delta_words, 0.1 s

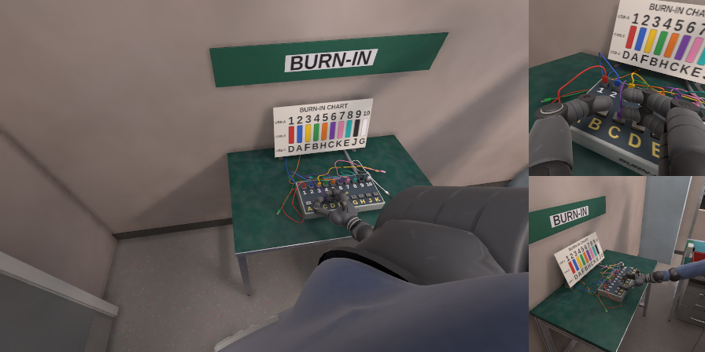R 250 858 600, -41 30 86, 89 -8 45, 13, tips 0 -18 159, 15 17 160, -15 18 160. Base. Head -35 50. Camera 953, 0 77 64, 100 0 0

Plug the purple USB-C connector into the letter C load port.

R left 1 down 9 near 1 tipnear 1 close 1t500500500i500500500m500498500 B500500500 E501500
